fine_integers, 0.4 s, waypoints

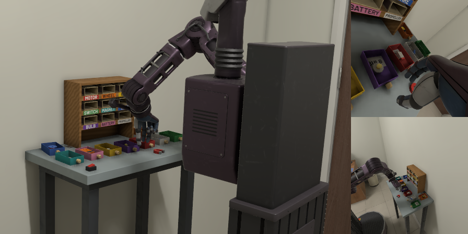R 482 -199 893, 3 -3 -100, 32 -95 3, 36, tips 13 15 105, 20 63 105, 5 64 106, -9 34 56, -19 34 49. Base. Camera -572 975 1297, 61 -77 -20, -78 -63 5
48186,-19921,89314,30702,5060,338,3596,1250,1504,10457,1987,6312,10522,533,6409,10569,-857,3379,5555,-1852,3373,4915,0,0,0

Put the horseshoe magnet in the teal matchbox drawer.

44266,-24924,89074,31273,3088,83,3586,1251,1514,10458,1989,6307,10524,532,6404,10572,-859,3390,5505,-1835,3374,4918,3,17,-1
